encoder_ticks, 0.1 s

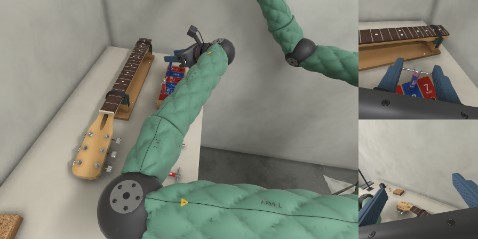R joints 76 2 -32 77 -85 62 -28, 878 210 460, 6 100 -7, 100 -6 -1, 110. L joints 80 51 -80 117 21 -84 -98, 865 253 123, 88 24 -42, 26 -96 0, 49. Torso joints 481. Camera 323 673 527, 50 -45 -74, -61 -79 8
2909,2074,1689,2929,1079,2751,1734,110,2964,2627,1140,3385,2286,1090,927,49,481

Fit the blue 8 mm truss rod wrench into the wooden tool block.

2909,2074,1689,2928,1079,2752,1734,110,2963,2626,1141,3383,2293,1090,926,60,481
